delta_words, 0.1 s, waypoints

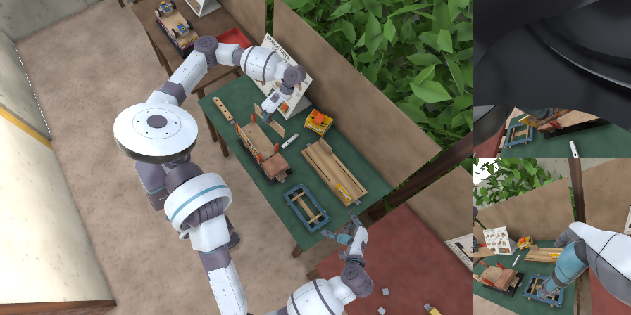R 301 1244 258, -41 65 64, 84 0 54, 79, tips 21 -10 153, 22 125 154, 8 54 93. L 48 1277 795, -6 100 -5, 75 8 66, 0, tips 21 -48 153, 30 -66 154, 5 -67 154. Base. Camera 1574, -8 91 41, 100 9 0

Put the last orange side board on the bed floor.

R up 1 tipaway 0 open 1i501501500m500500500 L left 16 down 16 away 3 cw 6 tipleft 1t502485495i499510496m500505498 B500500500
